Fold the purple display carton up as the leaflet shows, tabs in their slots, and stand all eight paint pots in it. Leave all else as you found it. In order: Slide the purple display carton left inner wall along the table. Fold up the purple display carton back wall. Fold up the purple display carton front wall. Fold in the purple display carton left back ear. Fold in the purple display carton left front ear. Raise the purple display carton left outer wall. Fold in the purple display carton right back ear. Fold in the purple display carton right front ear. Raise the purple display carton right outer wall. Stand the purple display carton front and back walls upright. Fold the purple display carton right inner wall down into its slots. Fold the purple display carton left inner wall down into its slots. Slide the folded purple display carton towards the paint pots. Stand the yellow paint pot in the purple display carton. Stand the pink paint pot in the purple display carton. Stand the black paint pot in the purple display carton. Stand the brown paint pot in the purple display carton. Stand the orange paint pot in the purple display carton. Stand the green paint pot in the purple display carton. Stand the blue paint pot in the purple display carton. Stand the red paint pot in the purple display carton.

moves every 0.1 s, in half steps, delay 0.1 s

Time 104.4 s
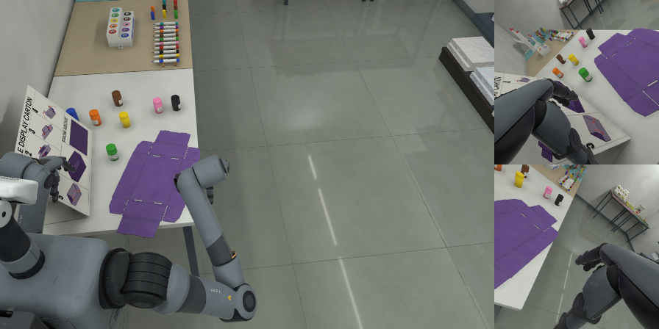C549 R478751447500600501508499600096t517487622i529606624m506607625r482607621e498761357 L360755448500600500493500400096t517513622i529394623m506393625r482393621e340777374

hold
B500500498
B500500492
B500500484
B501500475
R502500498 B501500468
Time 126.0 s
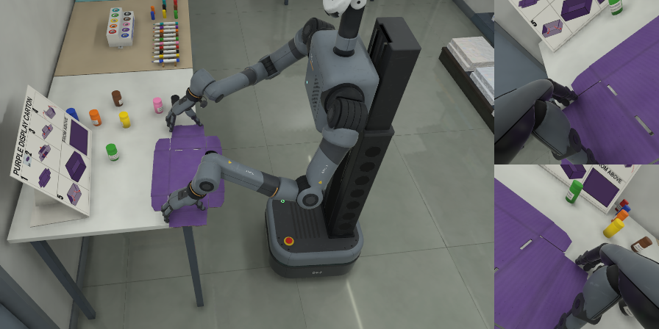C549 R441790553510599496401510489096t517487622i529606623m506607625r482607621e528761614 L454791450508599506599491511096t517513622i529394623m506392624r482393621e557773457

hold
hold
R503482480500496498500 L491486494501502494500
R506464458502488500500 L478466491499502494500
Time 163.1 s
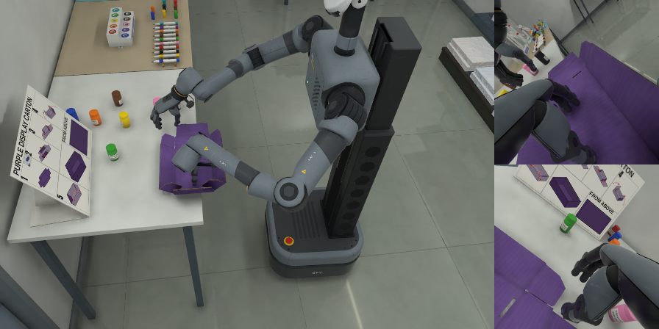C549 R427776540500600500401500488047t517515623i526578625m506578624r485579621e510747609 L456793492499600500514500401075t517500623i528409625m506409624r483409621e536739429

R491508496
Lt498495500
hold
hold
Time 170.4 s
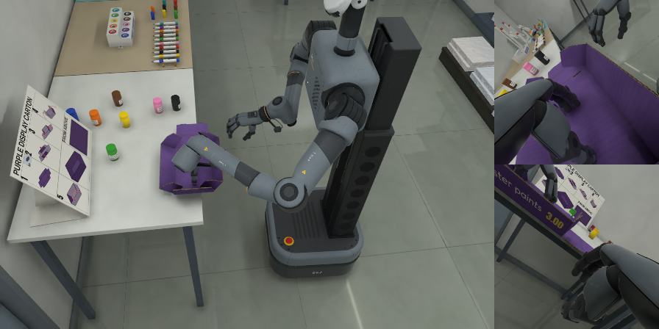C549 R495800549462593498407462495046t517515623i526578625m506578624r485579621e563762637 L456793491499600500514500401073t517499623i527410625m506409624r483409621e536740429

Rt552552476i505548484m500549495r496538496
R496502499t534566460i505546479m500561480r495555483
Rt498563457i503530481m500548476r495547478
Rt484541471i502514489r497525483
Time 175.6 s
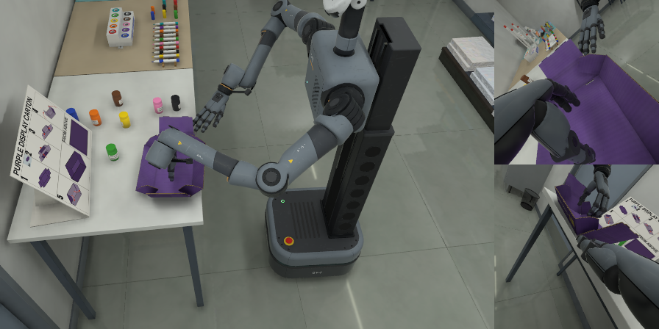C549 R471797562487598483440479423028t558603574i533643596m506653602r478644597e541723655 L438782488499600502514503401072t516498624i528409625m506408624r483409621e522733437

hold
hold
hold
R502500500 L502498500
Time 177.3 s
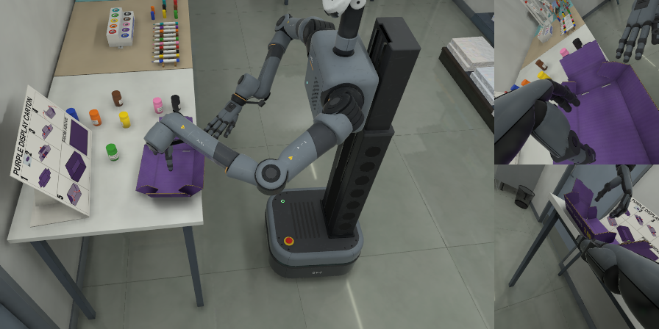C549 R486798547487598485433480428028t558603574i533643596m506653602r478644597e547737652 L435770488506600494539492408072t516498624i528409625m506408624r483409621e521728436

R522484421495492505500 L491498504494468492500
R502482412492488506500 L489500504494468492500
R487480405490484508500 L487502503494466492500
R481482403488484509500 L489502504494466492500
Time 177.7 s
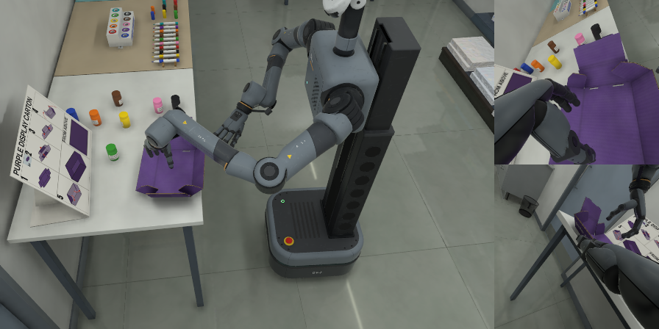C549 R489794530484597480439474425028t558603574i533643596m506653602r478644597e543748643 L433770488513599492559486420072t516498624i528409625m506408624r483409621e520727437

R481480405488484509500e450528439 L489500504495468495500
R488486436492490506500 L491500504495468495500
R494494474 L489498504494468492500
L489498504494468492500
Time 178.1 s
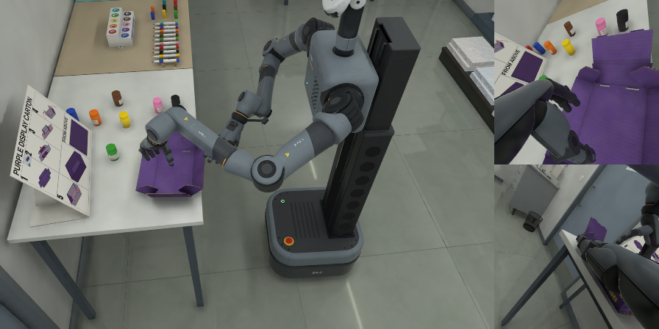C549 R486791513481594472448466422028t558603574i533643596m506653602r478644597e534754632 L431770489520598492576480438072t516498624i528409625m506408624r483409621e519726438

L490500508494468492500
R502500502 L490500506494468492500e487488513
L489500502494468492500
L490500500495468495500
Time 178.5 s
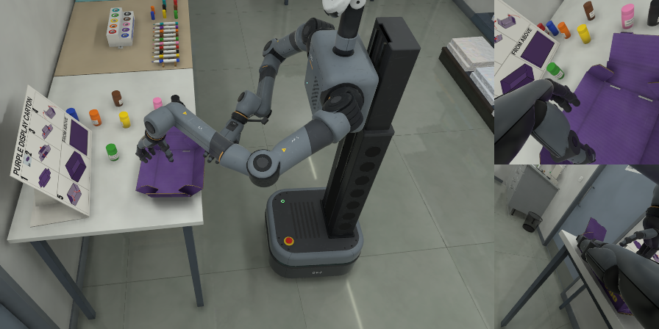C549 R486791513481594472448466422028t558603574i533643596m506653602r478644597e534755631 L428770490528596494587472460072t516498624i528409625m506408624r483409621e516725441

R500500500500498500500 L489500502495466493500
L489500504494466492500
L489500504494468492500
R500500500 L491502504494468492500
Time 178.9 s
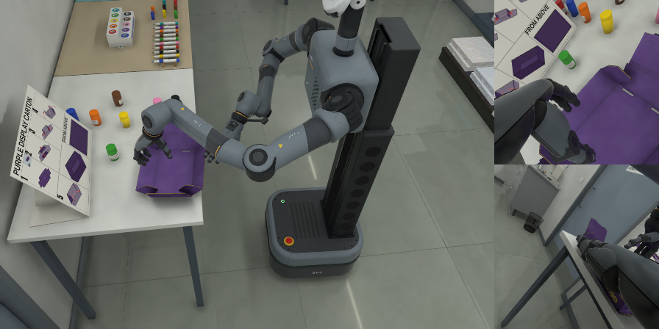C549 R486791513482594472448466421028t558603574i533643596m506653602r478644597e534754632 L426770490534594497593466483072t516498624i528409625m506408624r483409621e513723445

L489500502494468492500
L493498503497480497500
L498500500498492500500
hold
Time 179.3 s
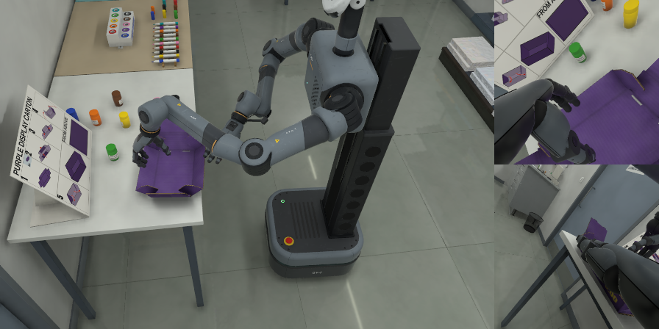C549 R486791513482594472448466421028t558603574i533643596m506653602r478644597e534754632 L425770491538593501593462502072t516498624i528409625m506408624r483409621e510722450

hold
Lt500505500i501495500m500495500r500495500
Lt498515498i501492499m500484499r499488499
Lt498520495i502485496m500484498r499485497
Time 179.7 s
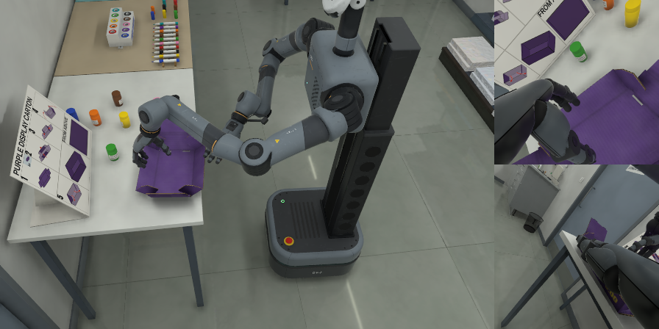C549 R486791513482594472448466421028t558603574i533643596m506653602r478644597e533754632 L425770491538593501593462503083t516503624i528405625m506402624r483404621e510722450

Lt498521493i502485495m500484497r499485496
Lt498519491i502485495m500484496r499485495
Li502485494m500486496r499485494
Lt499507496i502486493m500489497r499485493
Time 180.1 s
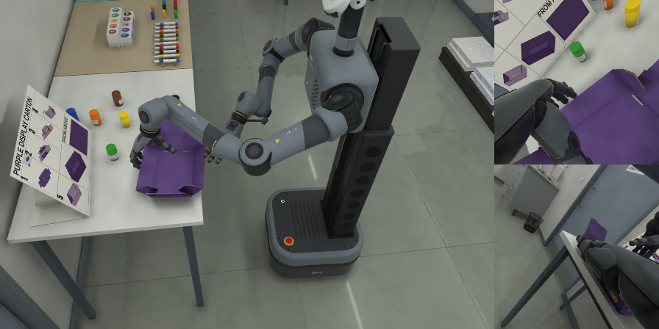C549 R486791513482594472448466421028t558603574i533643596m506653602r478644597e534754632 L425770491538593501593462502096t513526616i530388620m506383621r481386616e510722450

Li502486492m500492498r499486492
Li501488492m500494499r499487492
Li501489492m500494499r499490493
Li501492492m500494498r499493495
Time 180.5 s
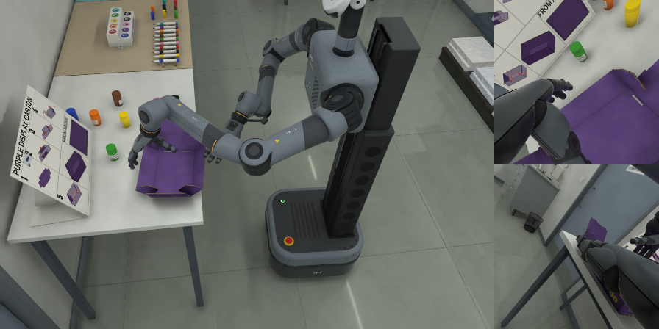C549 R486791513482594472448466421028t558603574i533643596m506653602r478644597e534754632 L425770491538593501593462502096t513529614i532371610m506373618r480369607e510722450

Li501493493m500494498r499495497
Li501493492m500494497r500496498
Rt510493504i499495505m500498502r500499502 Li501492492m500496498r500496498
Rt523468520i499488512m500487511r502480515 Lr500496497
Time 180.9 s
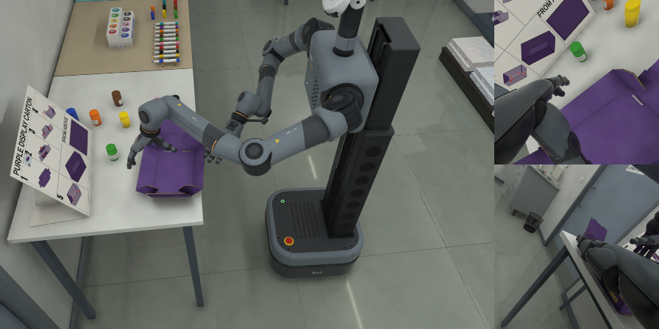C549 R486791513482594472448466421028t558603574i533643596m506653602r478644597e534754632 L425770491538593501593462502096t513529614i533361601m506365616r479362602e510722450

Rt515438538i497473522m500476518r507428519 Lr500495496
Rt482415546i497474520m500462519r509402486 Lr500496496
Rt443412531m500467512r506423456
Rt448441513i498486507r502465454
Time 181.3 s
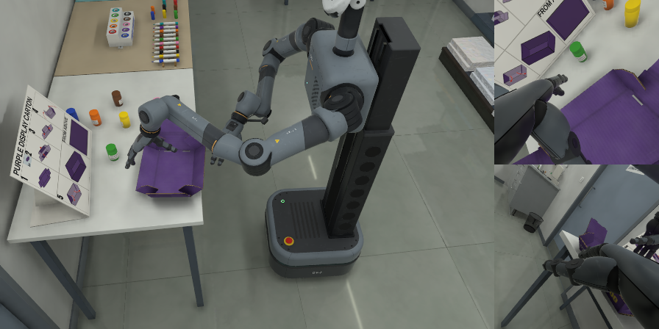C549 R486791513482594472448466421069t567533618i530617618m506621622r486557605e534754632 L425770491538593501593462502096t513529614i533357596m506364615r478356598e510722450

Rt464468499m500492501
Rt485488497
R498500500t492495498r500500496 L500504500
R488500497 L496526499
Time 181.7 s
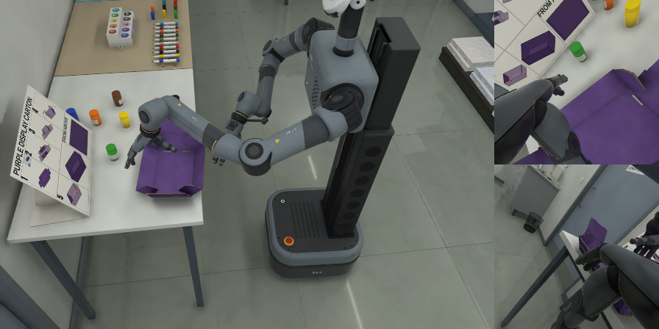C549 R486791513482594472448466421096t519488622i529607623m506607624r487540570e534754632 L425770491538593501593462502096t513529614i533357596m506364615r478356597e510722450

R479498495 L492552498
R473498494r500500499 L490566498
R471500493 L492562498
R470496495 L509530498
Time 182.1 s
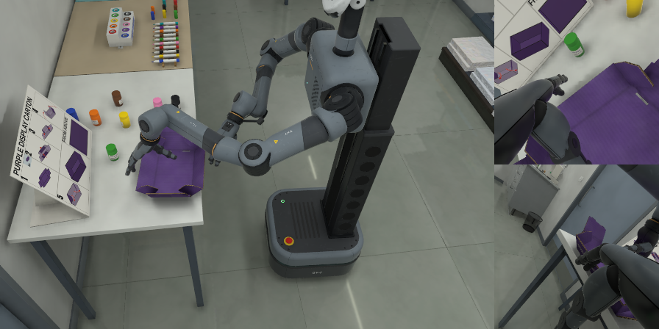C549 R481791512482594472448466421096t517487622i529606623m506607624r487540567e531754630 L423781490538592501592462502096t513529614i533357596m506364615r478356597e510726453

R469490499 L527498500
R469486499 L535480500
R471484500 L533474499
R469484499 L533476499m500501501e513492468
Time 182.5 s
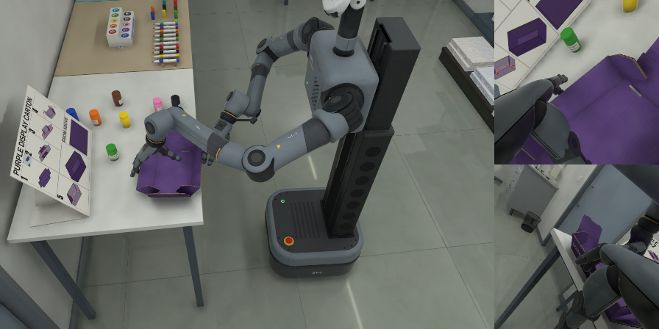C549 R475789511482594471448466421096t517487622i529606623m506607625r487540567e527751629 L428780490537593501593463502096t513529614i533357596m506362614r478356597e513728449

R467488501 L534478502m500503503
R467492501 L539484501m500505505
R469496501 L539490501500500500500m500508506
R480498499 L529504500499500512500m500511507
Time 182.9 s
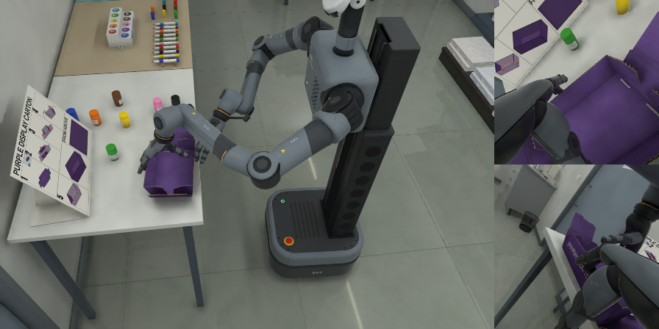C549 R468786511481594471449466421096t517487622i529606623m506607625r487540567e523748628 L436776490537593501593463503096t513529614i533357596m506361614r478356597e517727442

L518520500500500525500m500511506
R498500500 L513526499501500531500
Rm500503500 L513528499501500533500m500507503
L512530501499500533500m500504501
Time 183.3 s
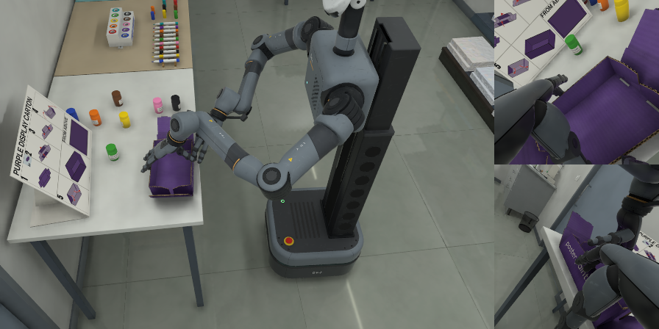C549 R467786511481594471449466421096t517487622i529606623m506605625r487540567e521747627 L439779490518598500598482503096t513529614i533357596m506367617r478356597e524731435

L512530501499500531500m500501500
Rm500504499 L506522501500500518500m500498499
R502498502m500505499 L498514502m500497499
R520482521507498495500 Lt500502499m500500502
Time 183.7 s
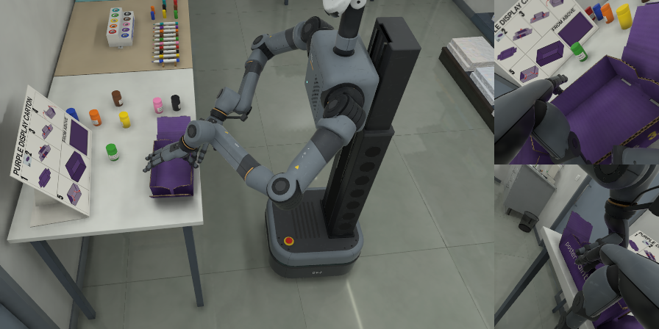C549 R467786511481594471449466421096t517487622i529606623m506605625r487540567e521747627 L440784491499600500600501503096t513529614i533357596m506362614r478356597e532737430

R536466541514492491500m500504499 Lt500502499m500503504
R527458553517488488500m500499500 Lm500508507
R505456561519484488500m500498500 Lt500502498m500514509
R479458563521480488500
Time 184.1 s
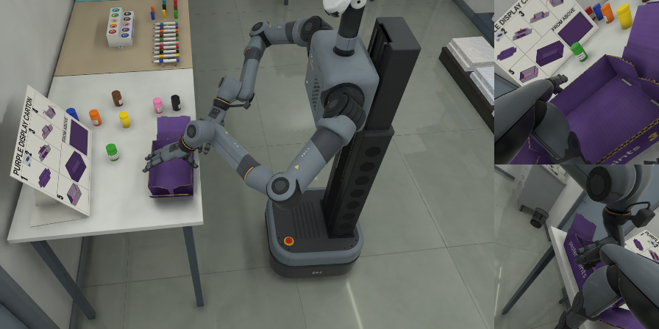C549 R472779521488597480452477415096t517487622i529606623m506609624r487540567e519736634 L439784491500600500600500503096t513530613i533357596m506359613r478356597e532737430

R465458564521478490500 Lt500502498
R459454564519478490500 L500508500
R464456559517480489500
R477472536512488492500e489450495
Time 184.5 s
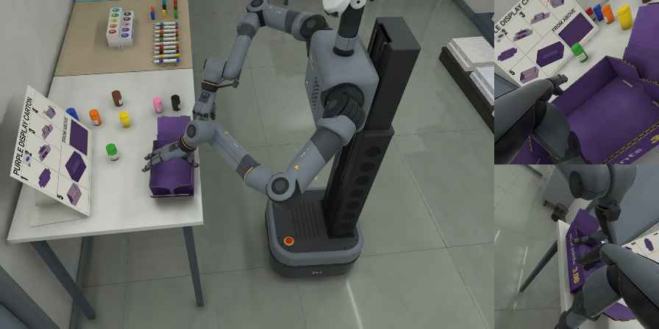C549 R465770535497600493465492407096t517487622i529606623m506608624r487540567e515714639 L439783491499600500600501503096t513534610i533357596m506364616r478356597e532737430

R491490510 L500508498
hold
hold
R494510546491496502500t500506502i500497501m500496500 L500510498500500498500e500494498
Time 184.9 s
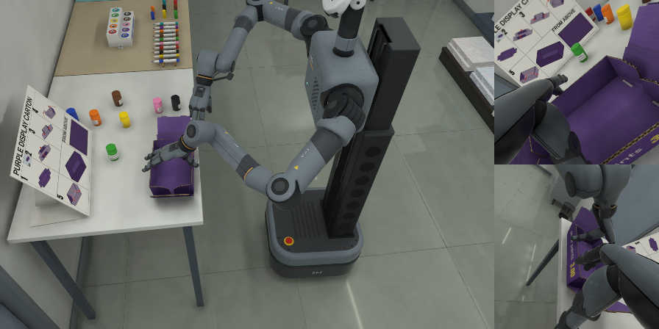C549 R463768537499600497468497405096t517487622i529606623m506608624r487540567e514708639 L439783491499600500600501503096t513534610i533357596m506364616r478356597e532737430

R484522587480494506500t500512502i499492501m500491500 L500512498
R475526601476496507500t500515501i499489501m500487500 L502512500
R464526592478500507500i499488500m500487500 L500512500t500497503
R450524577478502507500t500506500i499488500m500487500 Lt500497503
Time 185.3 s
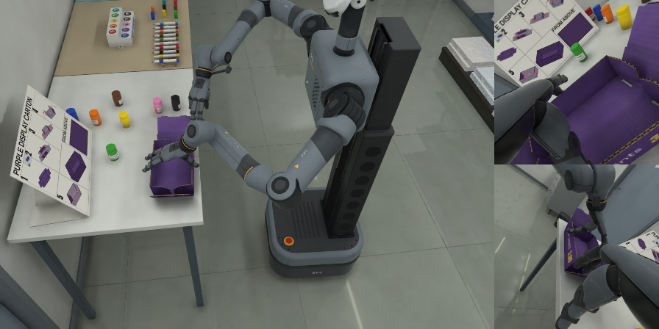C549 R459772554495598483471483406082t517498623i528596625m506597624r487540567e523707647 L439784491499600500600501503096t513534610i533357596m506365616r478356597e532736430

R437524559478504507500t500505501i499488500m500487501 L498512498t500496503
R430516527485504505500t500504499i499488500m500488500 Lt499495503
R431510495t500501498i500495500m500495500 Lt499494503
R446504467493496503500t500505499i500495500m500496500 Lt500494503
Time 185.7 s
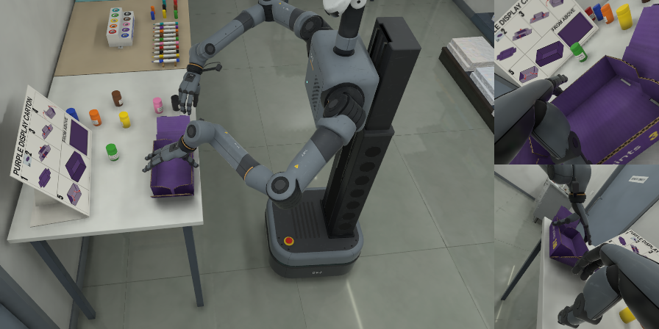C549 R446776563491595470470469410059t517506624i527581625m506581625r487540567e526713649 L439784491500600500600500503096t514532612i533357596m506365617r478356597e531736430

R467504456487492505500t500505500i500499500m500500501
R487506450482490506500t500508500i500494500m500495500r500500499e483538476
R496504448480490506500t501521498i499488498m500488497r500500497e487538476
R498498446478488505500t502534493i499482497m500482495e487538475
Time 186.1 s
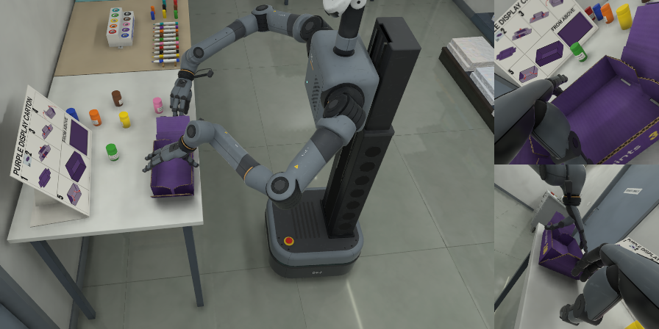C549 R440776553490591460477459412048t517512624i526577625m506578625r487540566e520722642 L439784491500600500600500503096t514533611i533357596m506365617r478356597e531736430

R498492446480484506500t500499500i500504500m500503500r500500501 L498512498
R498486444483482504500
R499484442485482501500m500513503
R499486442490482500500m500505501
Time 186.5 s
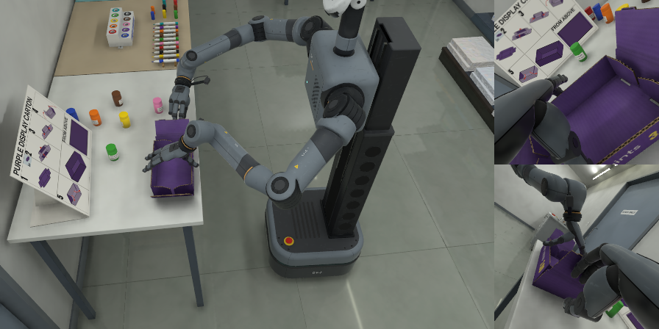C549 R440774541493584447488446417040t517519623i526576624m506576624r487540566e516730635 L439784491500600500600500503096t514532611i533357596m506366617r478356597e531736430

R497488444494482501500
R496494446496482501500
R498500448498484500500
R499512452502486500500e473500455
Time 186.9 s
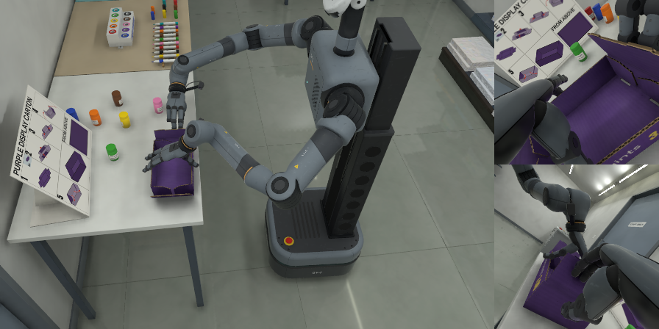C549 R440771529500582442500442418045t517515624i526576624m506579624r487540567e510734625 L439784491500600500600500503096t514532611i533357596m506366617r478356597e531736430

R500522455504488501500i500504501e477498458
R501530461512494501500i500505501
R501532467520498501500i500505501 L498512498
R501526476529500500500i500504501
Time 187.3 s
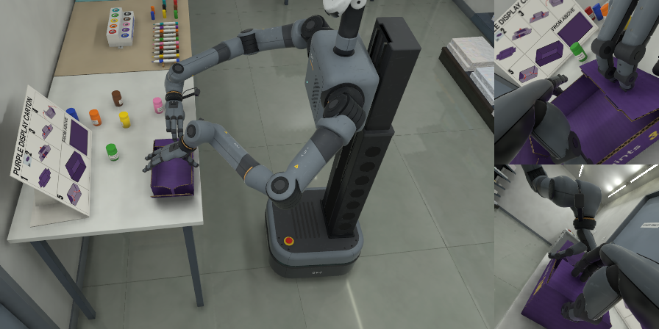C549 R440776521504585447505447415047t517515624i526578625m506579624r487540567e505733616 L439784491500600500600500503096t514532611i533357596m506366617r478356597e531736430

R500522484534500502500i500501500
R498520489538500503500t500501500i500499500m500500501
R498520489538500503500
R499522494539500501500t500502500
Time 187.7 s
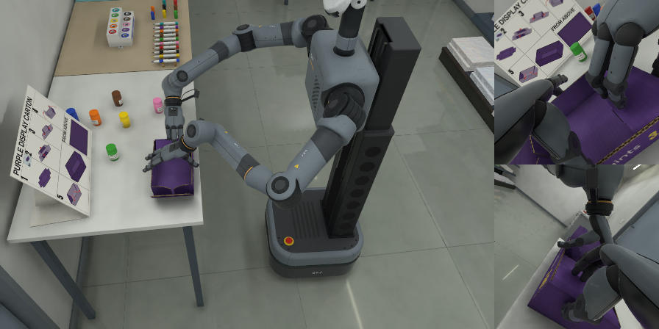C549 R441780518502595470507470405049t517514624i527580625m506579624r487540567e501727612 L440784491500600500600500503096t514532611i533357596m506366617r478356597e531736430

R498522498536502502500e479460475
R498516500522502501500
Rt500502500
Rm500499500
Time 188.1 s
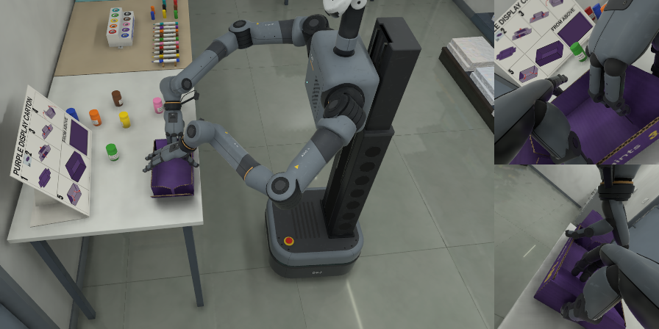C549 R441783518501599489506489401048t517515624i526579625m506579625r487540567e497720608 L440784491500600500600500503096t514532611i533357596m506366617r478356597e531736430

R498504502
R498504502504500501500t500503500i500496500
R498508500514500501500t500500499i499494500
R498510498524498501500
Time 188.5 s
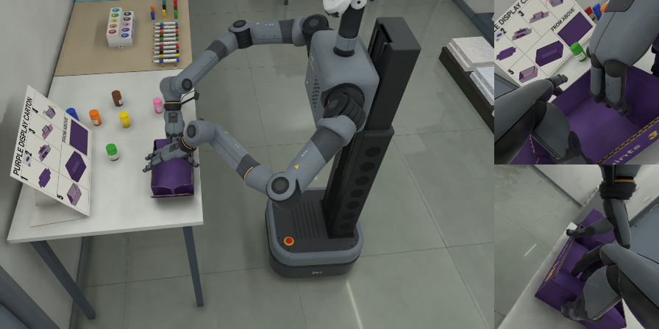C549 R441783519500600491506491401045t517517624i526578625m506579625r487540567e497720608 L440784491500600500600500503096t514532611i533357596m506366617r478356597e531736430

R497512497531498501500t500506499i500496499m500496499r500500499
R496514499531498501500r500500498
R497514497531498501500t500507500i500498499m500497499
R497514497533500501500i500498500m500498500r500500498
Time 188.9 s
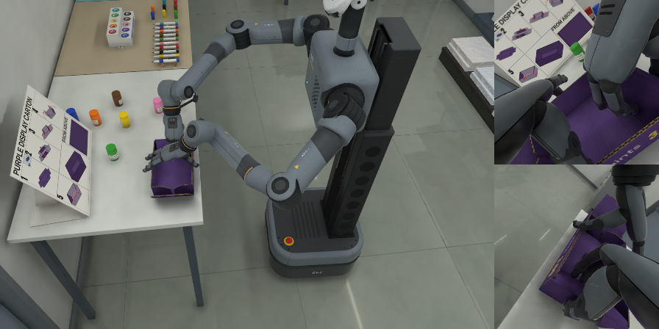C549 R441786519500599512507512401038t517520623i526573624m506576624r487540565e495716601 L440784491500600500600500503096t514532611i533357596m506366617r478356597e531736430

R497512495532500503500t500504500i500497500m500497500
R499512496528498502500t500505500i500497500m500497500
R498508498518498502500t500507499i500496500m500496500r500500499
R498506500t501509499e497490485
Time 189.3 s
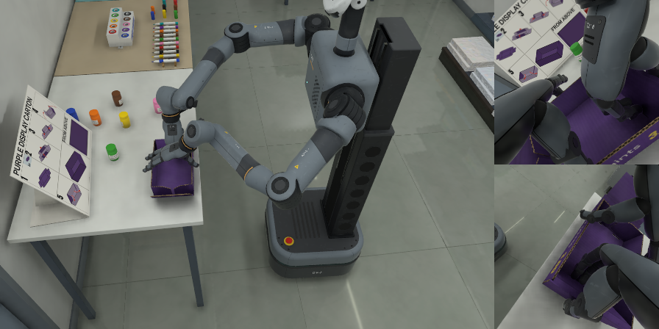C549 R440787519498594533508533406034t517522623i526571624m506573624r487540564e493713591 L440784491500600500600500503096t514532611i533357596m506366617r478356597e531736430

R498504502502498500500t501510498i500496499m500496499r500501499
R498504502t501511498i500495499m500496499r500501499
R498504502t500510498i500494499m500494498
R498504502502500500500t500510498i500494499m500494498r500500499
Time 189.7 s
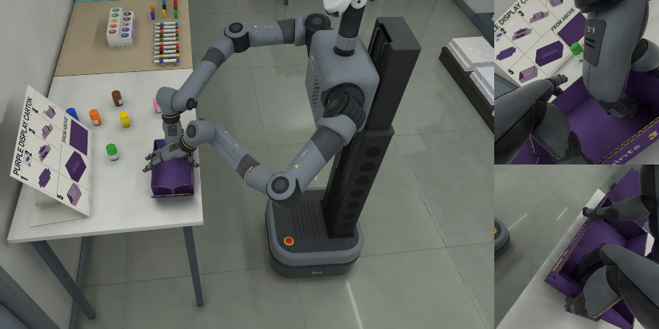C549 R440788520497594535508535407027t517526623i526569624m506571624r487541563e493711589 L440784491500600500600500503096t514532611i533357596m506366617r478356597e531736430

Rt500511498i500494499m500495499
R500502500502498498500t501511498i500494499r500500499
R500502502t501512497i500494499m500496499r500500499
R498504500t501513497i500494499m500496499
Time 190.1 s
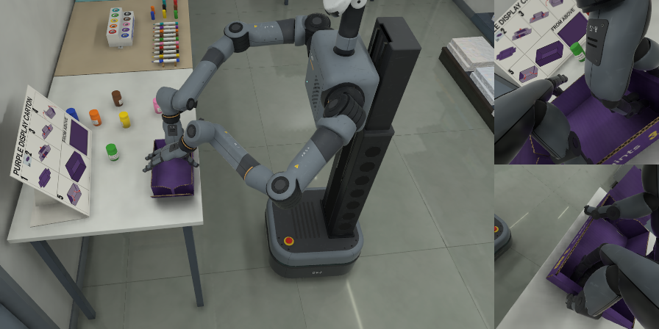C549 R440788521497593536509537407017t517531622i525564624m506565623r487541562e493711589 L440784491500600500600500503096t514532611i533357596m506366617r478356597e531736430

R498504500t501513496i500493498m500495499r500500499
R498504500502498500500t501514496m500496499
Rt501515495i500494498m500496499
R498502498t501515496i500494499m500496499r500500499
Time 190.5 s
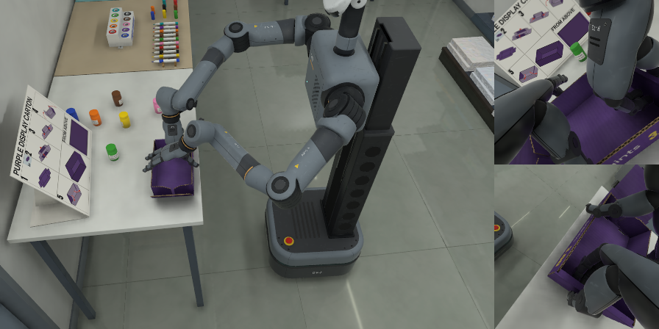C549 R440788522496593537509538408009t517535621i525560623m506560622r487541561e493711590 L440784491500600500600500503096t514532611i533357596m506366617r478356597e531736430

Rt501516495i500494499m500496499
Rt502517495i500493499m500495499r500500499
R498504498t502519493i499492498m500494498
Rt502520492i499491497m500493497r500500499
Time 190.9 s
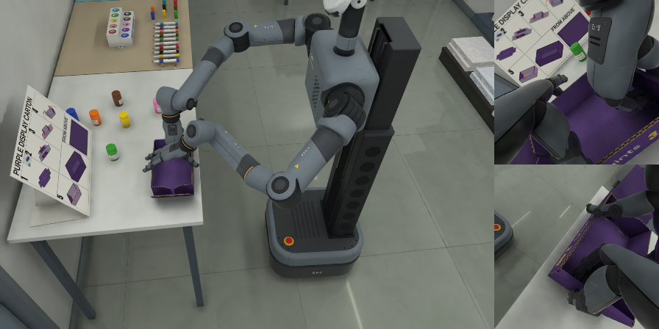C549 R440788522496593537509538408007t517536622i525559623m506559622r487541560e493711590 L440784491500600500600500503096t514532611i533357596m506366617r478356597e531736430

Rt502521492i499490497m500492497
R498504500t502522491i499490496m500491496
Rt502523491r500501499
hold
Rt503524490i499489496m500490496
R500504500t503525489i499488496m500489495r500500499
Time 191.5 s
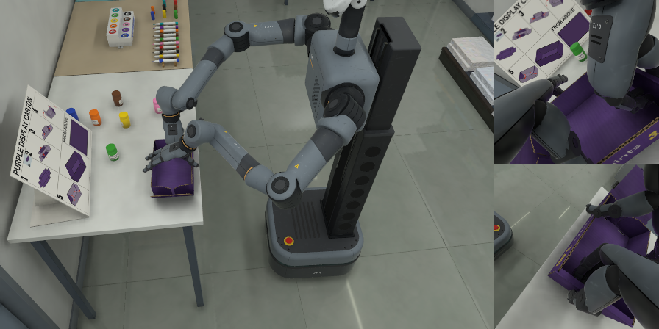C549 R440788522496593537509537407006t517536622i525559623m506559622r487542559e493711590 L440784491500600500600500503096t514532611i533357596m506366617r478356597e531736430

hold
Rt503527488i499487495m500488494
hold
Rt504528487i499486495m500487494
R498500500500500498500t504529486i499486494m500486493r500501499
R498486500486500497500
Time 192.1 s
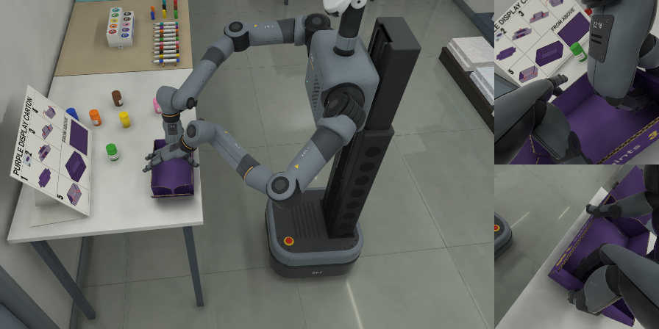C549 R440788522496593536509536407006t516536622i525558624m506559622r487542558e493711591 L440784491500600500600500503096t514532611i533357596m506366617r478356597e531736430

R500474502472500498500
R499476504466500498500
R499490506464500496500t504530486i499484494m500486493 Lt500499501
R497502505464502496500 L498518500
